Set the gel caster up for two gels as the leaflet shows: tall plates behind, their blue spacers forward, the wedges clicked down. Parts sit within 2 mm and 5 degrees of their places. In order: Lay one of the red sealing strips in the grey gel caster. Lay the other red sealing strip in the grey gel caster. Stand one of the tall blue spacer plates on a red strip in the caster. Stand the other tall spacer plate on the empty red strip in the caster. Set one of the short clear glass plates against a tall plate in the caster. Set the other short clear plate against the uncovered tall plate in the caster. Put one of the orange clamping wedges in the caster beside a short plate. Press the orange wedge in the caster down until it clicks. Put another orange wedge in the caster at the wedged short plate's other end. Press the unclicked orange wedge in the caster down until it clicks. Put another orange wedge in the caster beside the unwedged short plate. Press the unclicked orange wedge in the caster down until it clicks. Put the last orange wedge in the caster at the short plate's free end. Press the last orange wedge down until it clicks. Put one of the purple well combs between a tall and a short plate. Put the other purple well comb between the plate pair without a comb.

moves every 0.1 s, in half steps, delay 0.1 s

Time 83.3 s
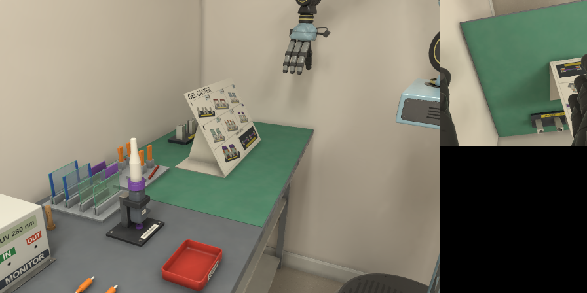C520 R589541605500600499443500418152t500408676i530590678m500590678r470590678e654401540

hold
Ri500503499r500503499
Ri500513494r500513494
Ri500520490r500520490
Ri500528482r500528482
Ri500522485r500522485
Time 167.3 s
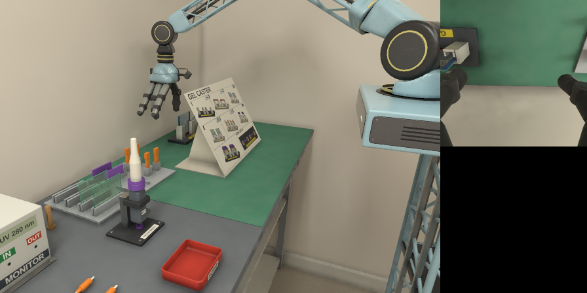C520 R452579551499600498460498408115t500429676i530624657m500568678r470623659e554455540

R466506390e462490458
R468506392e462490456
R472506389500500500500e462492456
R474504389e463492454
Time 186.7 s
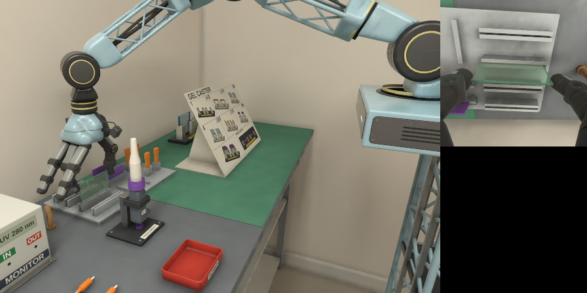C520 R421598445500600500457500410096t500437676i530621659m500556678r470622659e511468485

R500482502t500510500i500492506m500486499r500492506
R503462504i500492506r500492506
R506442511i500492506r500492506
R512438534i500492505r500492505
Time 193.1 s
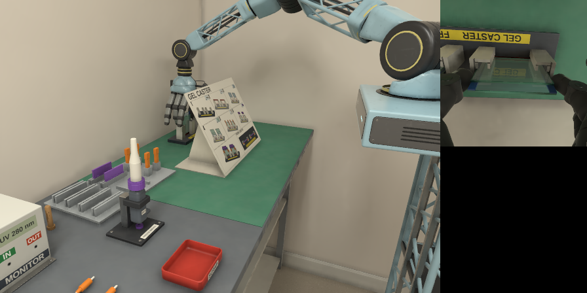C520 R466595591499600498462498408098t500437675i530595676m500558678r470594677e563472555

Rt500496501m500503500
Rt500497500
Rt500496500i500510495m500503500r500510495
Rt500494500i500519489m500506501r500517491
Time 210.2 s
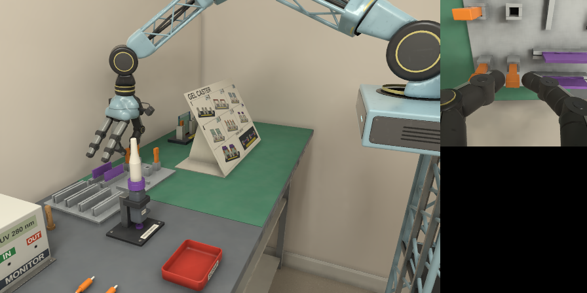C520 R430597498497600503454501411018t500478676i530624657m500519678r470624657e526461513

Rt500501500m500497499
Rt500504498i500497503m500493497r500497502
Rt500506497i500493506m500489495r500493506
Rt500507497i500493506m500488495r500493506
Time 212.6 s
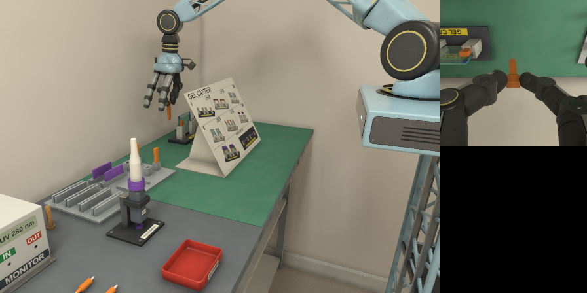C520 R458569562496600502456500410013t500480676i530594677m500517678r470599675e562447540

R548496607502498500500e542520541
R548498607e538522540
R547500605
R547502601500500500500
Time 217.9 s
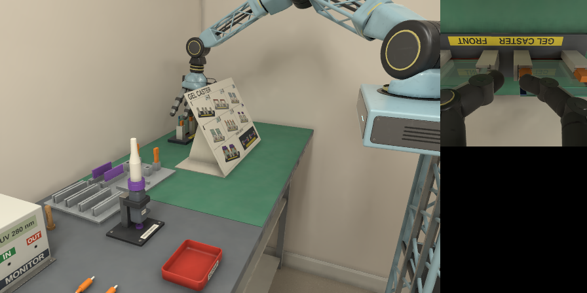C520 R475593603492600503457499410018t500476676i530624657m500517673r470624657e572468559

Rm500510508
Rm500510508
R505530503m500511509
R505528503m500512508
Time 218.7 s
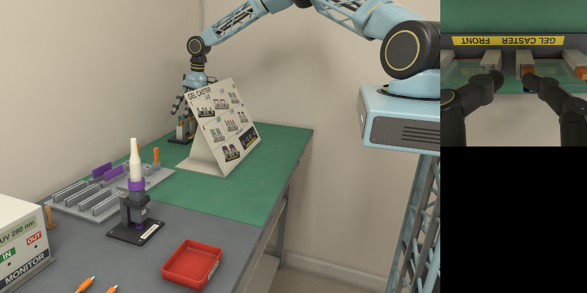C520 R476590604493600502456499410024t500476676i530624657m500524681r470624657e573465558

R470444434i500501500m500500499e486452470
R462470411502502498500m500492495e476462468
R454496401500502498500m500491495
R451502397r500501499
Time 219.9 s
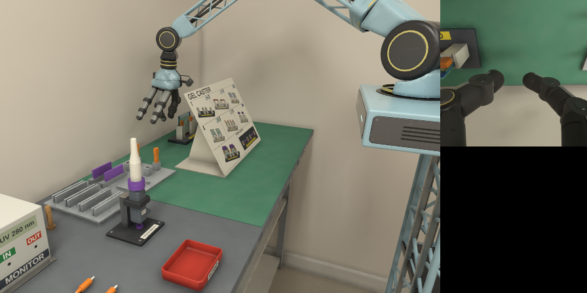C520 R451584549494600503455500411023t500476676i530625657m500522678r470625657e551452536

R455504396e456500457
R457504396e458502459
R465506395e460500456
R472506391e461494452
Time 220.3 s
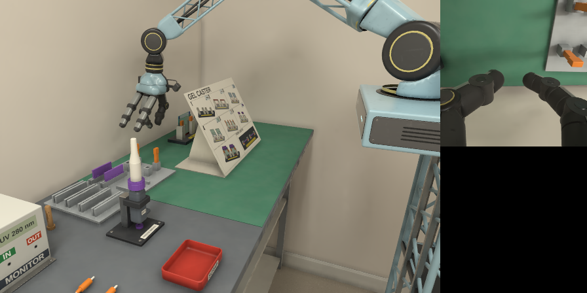C520 R443584528494600503455500411023t500476676i530625657m500522678r470625657e543451527

R495506391500502500500e473484454
R516504396e486472458
R550504416
R568506439498500500500
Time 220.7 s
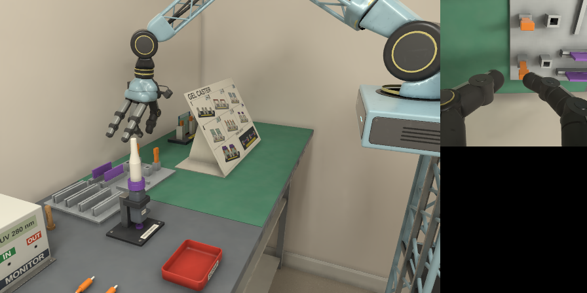C520 R443586506494600503454500411023t500476676i530625657m500522678r470625657e539446518

R561516467
R538522487
R516520497
hold
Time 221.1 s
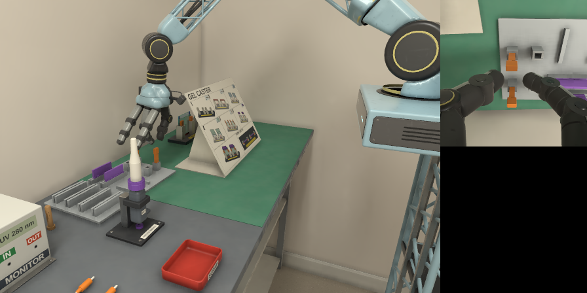C520 R453589500494600503454500411023t500476676i530625657m500522678r470625657e541442516

hold
hold
hold
hold
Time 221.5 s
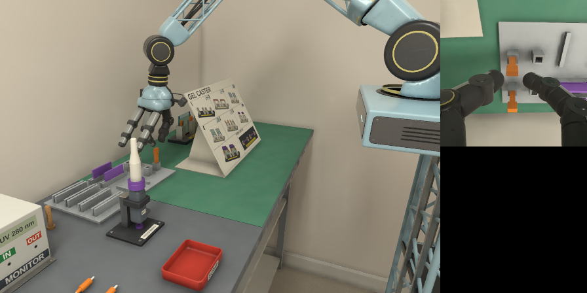C520 R453589500494600503454500411023t500476676i530625657m500522678r470625657e541442516

R500514500500500498500
R498530500
R498540500500502498500
R498534502
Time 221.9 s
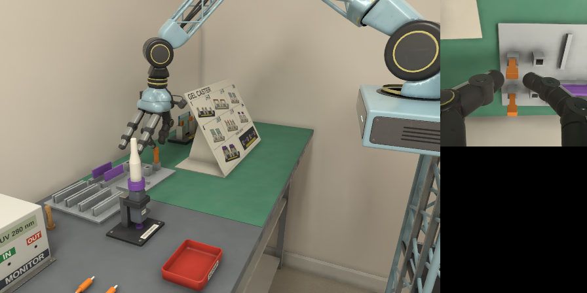C520 R453593500495600502454500411023t500476676i530625657m500522678r470625657e539446517

R500520502
hold
hold
hold
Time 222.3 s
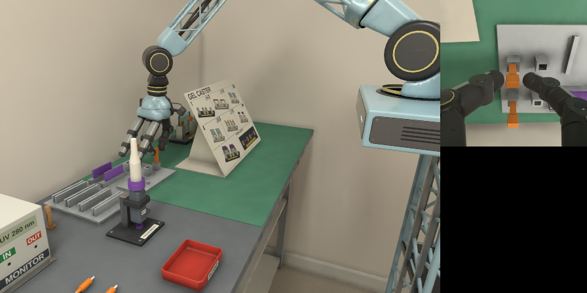C520 R453597500495600502453500412023t500476676i530625657m500522678r470625657e538447517

Rt500503500m500497500
Rt500505500m500495500
hold
Rt500505500m500495500
Rt500501500m500499500
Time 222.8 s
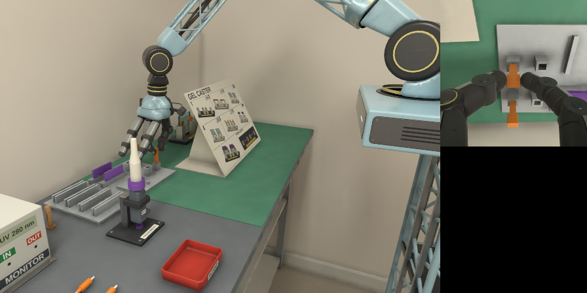C520 R453597500495600502453500412015t500480676i530625657m500518679r470625656e538447517

Rt500503499i500499501m500494498r500497502
Rt500505498i500495504m500490496r500493506
Rt500507497i500492507m500488495r500493506
R500494500i500492506r500492506
R500482500t500508497i500492506m500488496r500492506
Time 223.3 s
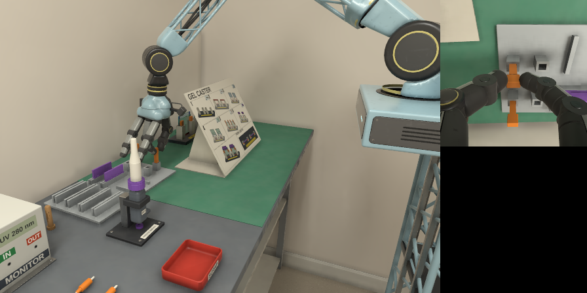C520 R453597500495600502453500412013t500480676i530619662m500517678r470619662e538447517

R500460500i500492506r500492506
R498434502i500492505r500492505
R482422515i500492505r500492505
R455424534i500492505r500492505e515496514
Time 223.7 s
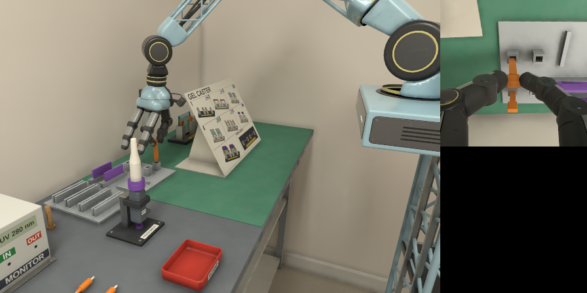C520 R452585501495600503453500412013t500481675i530608670m500517678r470608669e542441516

R438444560500498498500i500492505r500492505
R438466584i500493504r500492504
R460480603i500496502r500493503
R488484612500498500500
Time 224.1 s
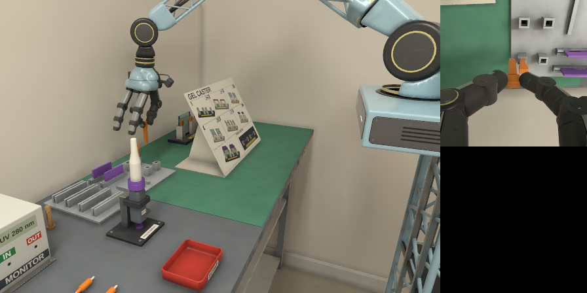C520 R441577516496600502454500411013t500481675i530600674m500517678r470598675e542447522

R513484618i500498501r500496502
R531484614e544506551
R543486612
R548488609
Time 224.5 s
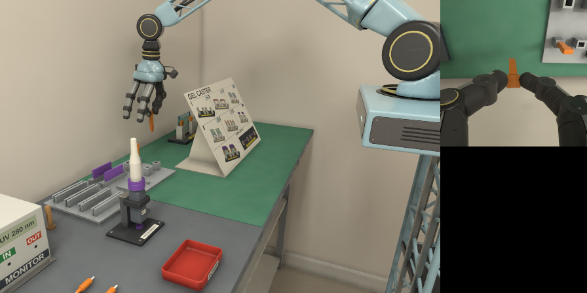C520 R445573539496600502455500411013t500481675i530598675m500517678r470595676e550449532

R550486609
R552486606500498500500
R554486608
R554488608e551510544
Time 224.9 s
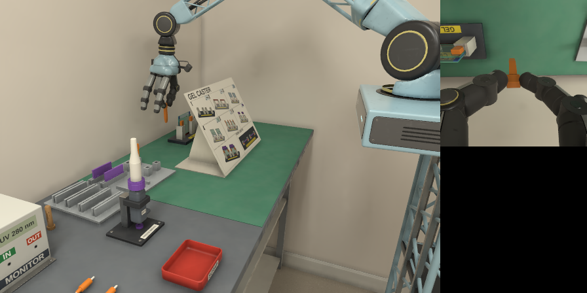C520 R456571561496600502456499410013t500481675i530598675m500517678r470594676e560448540

R552488608
R552488608
R552484607500498500500
R552484606
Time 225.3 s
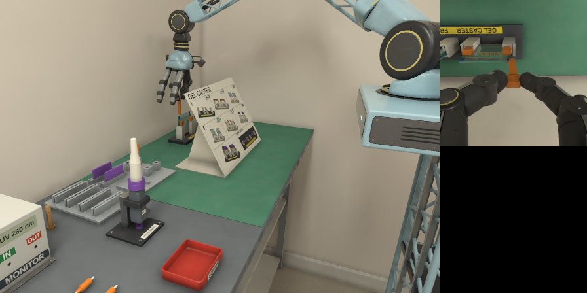C520 R466568583496600501456499410013t500481675i530598675m500517678r470594676e569451547

R552486606
R552488607e537524534
R548496597
R539512582
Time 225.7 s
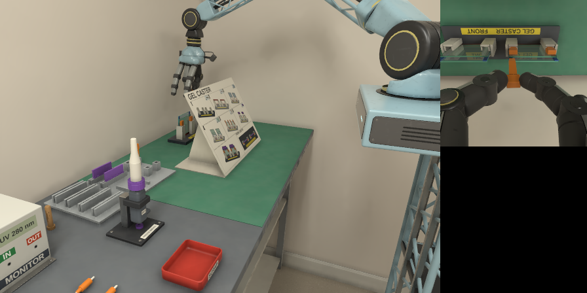C520 R476566604495600501457499410013t500481675i530598675m500517678r470594676e576455554

R527532558
R516546534
R509550515
R503546506
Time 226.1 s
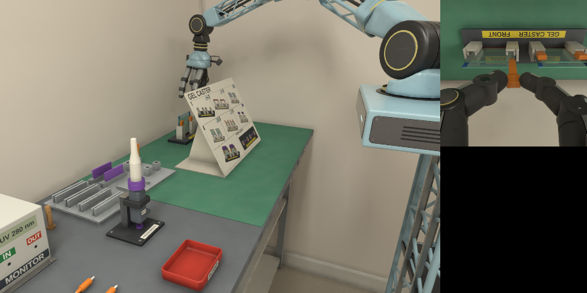C520 R480573612496600501457499410013t500481675i530598675m500517678r470594676e577460557

R498534500500498500500
R500518500
hold
hold
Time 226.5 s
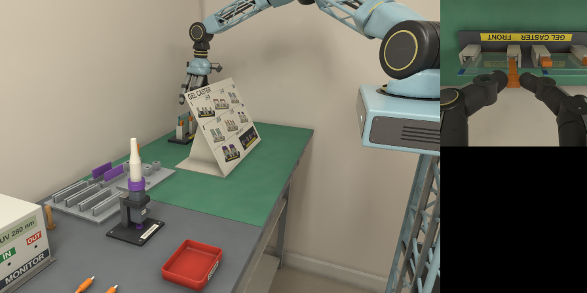C520 R480578613496600501457499410013t500481675i530598675m500517678r470594676e576464559

hold
R498504502498500498500
R496508503495500495500
R494512503493500493500
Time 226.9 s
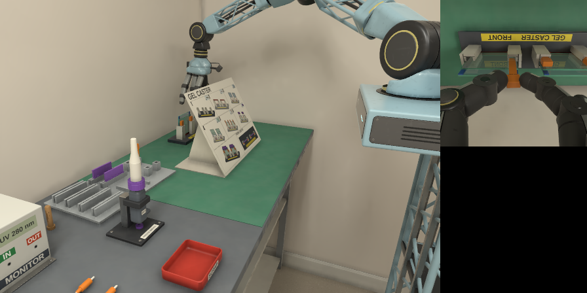C520 R480579613496600500457498410013t500481675i530598675m500517678r470594676e576465559

R494518503493502493500
R496526503
R498536500498500498500
R500554500
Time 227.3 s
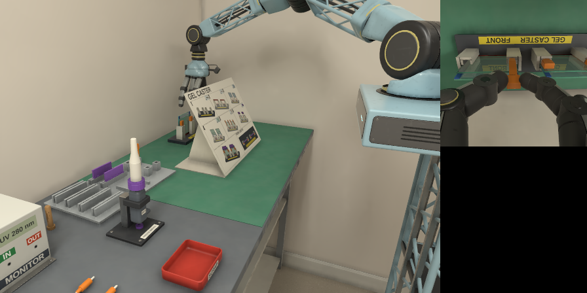C520 R479582613500600496457496410012t500481675i530598675m500517678r470594676e571472560

R502572500
R500556500t500504499i500499500m500495498
R498536498t500502501m500495499e499524506
R494528499t500503500i500499500m500493498
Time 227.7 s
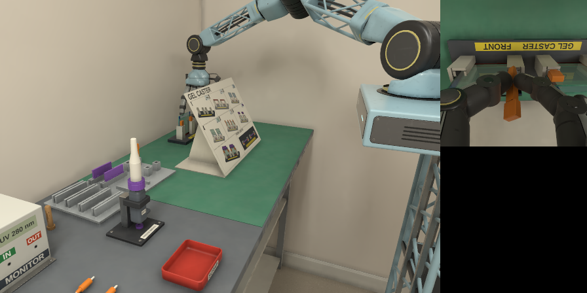C520 R480593613500600495457496410000t500486674i530597676m500510675r470594676e570477561

R494518501i500498501m500494498
hold
hold
hold
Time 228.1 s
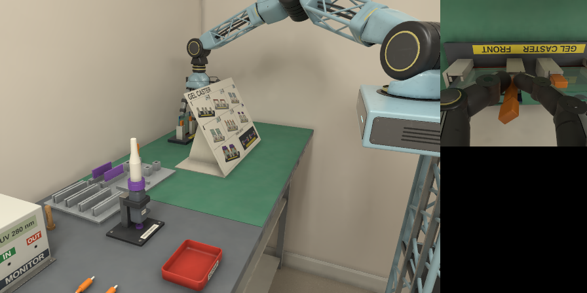C520 R480595613500600495457496410002t500485675i530595676m500510676r470594676e571478561

hold
Rt500502499m500497499
Rt500499500m500499500
Rm500501500
Rt500499500
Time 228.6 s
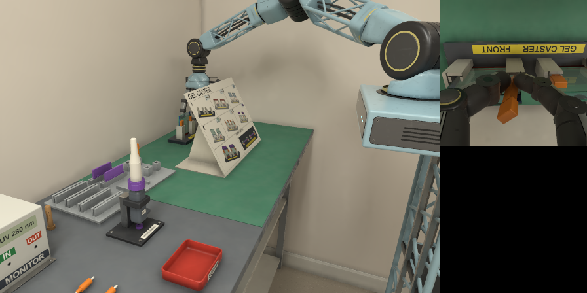C520 R480595613500600495457496410003t500484675i530595676m500510676r470594676e570478561

Rt500499500m500502500
Rt500498500
Rt500495500i500502499m500506500r500502499
Rt500493500i500515491m500508501r500515492
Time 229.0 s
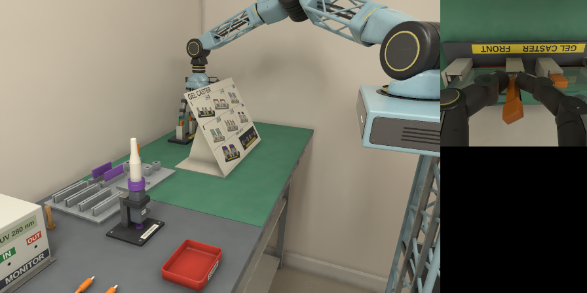C520 R480595613500600495457496410008t500482675i530595676m500514676r470594676e570479561

Rt500492501i500522487m500510502r500520489
R500496502t500495501i500523485m500506502r500522486
R502492502t500498501i500516489m500502501r500516489
R506484499i500509493r500511491
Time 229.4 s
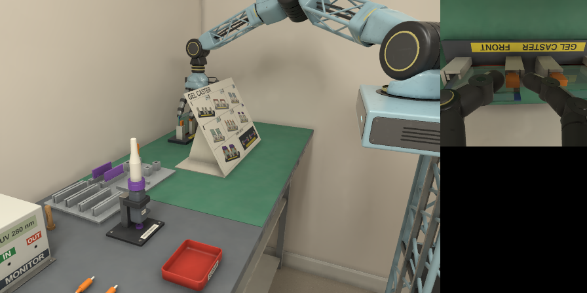C520 R479595613500600495457496410024t500475676i530617663m500522678r470615665e570479561

R507476505505500503500t500501500i500505496
R505472517510500508500i500502498r500502498
R505482528512500510500i500501499r500505496
R504500524510500508500r500505496
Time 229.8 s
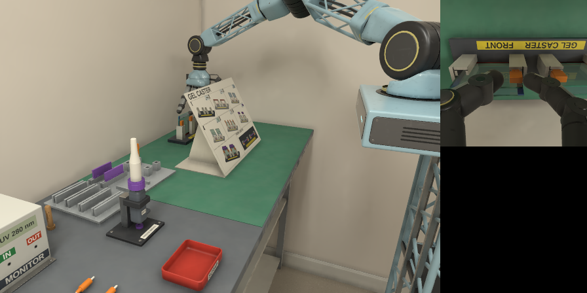C520 R480590616497600500457498410023t500475676i530623658m500522678r470620661e574473561

R502518514505500505500i500503497r500504496
R501526506
R501530504m500501501r500502498
R501538504t500502500i500502498m500499501r500502498
